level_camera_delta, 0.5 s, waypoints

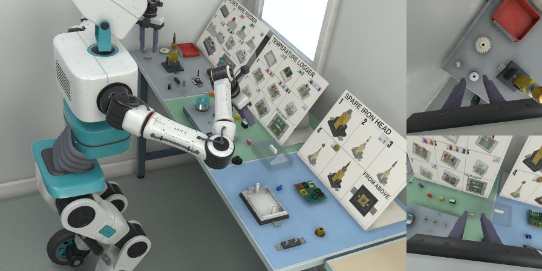R 259 1041 1582, 47 83 30, 53 1 -85, 39. L -158 1117 2236, 0 100 0, 94 0 -33, 52. Base. Camera 1172, 5 58 81, 100 -9 0

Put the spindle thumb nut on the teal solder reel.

R513498482499503500500 L499505501501500500500 B500500500
